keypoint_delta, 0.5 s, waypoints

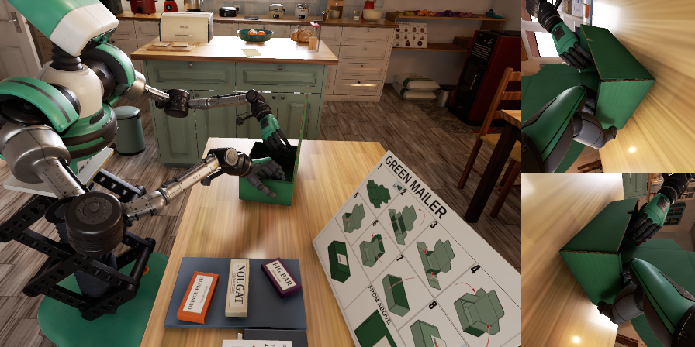R 53 554 805, 67 73 -13, 18 1 98, 20, tips 15 27 124, 23 63 125, 5 61 125, -12 61 122, -28 62 109. L 92 551 1046, 67 73 -12, 17 1 99, 23, tips 13 -31 124, 21 -69 124, 5 -69 125, -13 -68 122, -27 -69 109. Base. Camera 1400, 1 52 85, 100 -3 0

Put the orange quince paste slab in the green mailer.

R490400476484504456506502540t500477501i498524500m500526501r500523500l500526500 L483420504499508541500490455t502524500i500480501m500482500r500481500l500482500 B500500500
